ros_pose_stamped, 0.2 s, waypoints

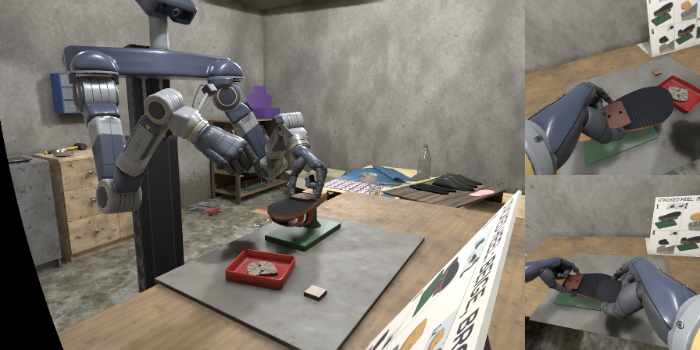R 504 28 204, -10 63 -77, 99 16 0, 31, tips 14 15 124, 14 78 125, 6 45 63, -10 43 56, -22 42 51. L 511 192 120, 15 -45 -88, -95 -31 0, 34, tips 15 -14 124, 15 -83 126, 6 -43 74, -10 -40 66, -21 -39 59. Base. Camera 1175 -406 361, -80 56 -21, 58 82 -1
right_pose: {position: {x: 0.5039, y: 0.0278, z: 0.2036}, orientation: {x: -0.608, y: -0.716, z: -0.221, w: 0.261}}
right_gripper: {position: 0.0309}
right_thumb: {thumb_x: 0.0141, thumb_y: 0.0154, thumb_z: 0.1243}
right_index: {index_x: 0.0141, index_y: 0.0779, index_z: 0.1253}
right_middle: {middle_x: 0.0063, middle_y: 0.0447, middle_z: 0.0625}
right_ring: {ring_x: -0.0101, ring_y: 0.0426, ring_z: 0.0561}
right_little: {little_x: -0.0218, little_y: 0.0417, little_z: 0.0511}
left_pose: {position: {x: 0.5115, y: 0.1925, z: 0.1200}, orientation: {x: 0.785, y: -0.570, z: 0.198, w: 0.141}}
left_gripper: {position: 0.0341}
left_thumb: {thumb_x: 0.0153, thumb_y: -0.0141, thumb_z: 0.1245}
left_index: {index_x: 0.0152, index_y: -0.0833, index_z: 0.1256}
left_middle: {middle_x: 0.0064, middle_y: -0.0432, middle_z: 0.0740}
left_ring: {ring_x: -0.0098, ring_y: -0.0402, ring_z: 0.0662}
left_little: {little_x: -0.0210, little_y: -0.0394, little_z: 0.0592}
base: {forward: 0.0000, left: 0.0000, turn_left: 0.000}

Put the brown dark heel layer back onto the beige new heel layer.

right_pose: {position: {x: 0.5040, y: 0.0280, z: 0.2037}, orientation: {x: -0.608, y: -0.716, z: -0.221, w: 0.261}}
right_gripper: {position: 0.0157}
right_thumb: {thumb_x: 0.0161, thumb_y: 0.0384, thumb_z: 0.1202}
right_index: {index_x: 0.0171, index_y: 0.0543, index_z: 0.1204}
right_ring: {ring_x: -0.0105, ring_y: 0.0421, ring_z: 0.0557}
right_little: {little_x: -0.0214, little_y: 0.0416, little_z: 0.0510}
left_pose: {position: {x: 0.5118, y: 0.1937, z: 0.1342}, orientation: {x: 0.785, y: -0.570, z: 0.197, w: 0.142}}
left_gripper: {position: 0.0187}
left_thumb: {thumb_x: 0.0153, thumb_y: -0.0211, thumb_z: 0.1235}
left_index: {index_x: 0.0152, index_y: -0.0752, index_z: 0.1246}
left_middle: {middle_x: 0.0064, middle_y: -0.0432, middle_z: 0.0720}
left_ring: {ring_x: -0.0098, ring_y: -0.0402, ring_z: 0.0642}
left_little: {little_x: -0.0210, little_y: -0.0394, little_z: 0.0582}
base: {forward: -0.0001, left: 0.0000, turn_left: 0.000}
